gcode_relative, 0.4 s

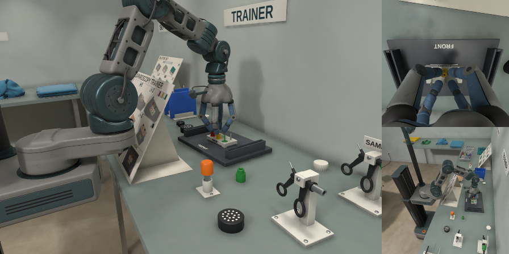R 598 35 75, 1 1 -100, 68 73 2, 25, tips 0 -22 158, 22 0 157, 0 22 158, -22 0 158. Base. Camera 67 -776 390, 44 84 -30, 88 -48 -5

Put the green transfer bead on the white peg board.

G91 G1 X-10.9 Y88.8 Z50.3 A-0.4 B0.3 C-12.3 S31.8
